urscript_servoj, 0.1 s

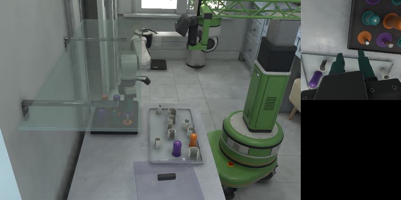R joints -8 94 -88 89 94 -91 80, 749 429 167, 0 0 -100, 31 -95 0, 32. Torso joints 289. Base. Camera 679 1599 929, -2 -85 -53, -100 1 3
servoj([-0.1401, 1.6474, -1.5427, 1.5613, 1.6461, -1.5966, 1.3930])
rq_move(169)
set_torso([0.289])
set_base([0.000, 0.000, 0.0000])

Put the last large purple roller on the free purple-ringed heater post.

servoj([-0.2108, 1.6356, -1.5559, 1.6071, 1.6353, -1.5787, 1.5082])
rq_move(120)
set_base([0.000, 0.000, -0.0001])
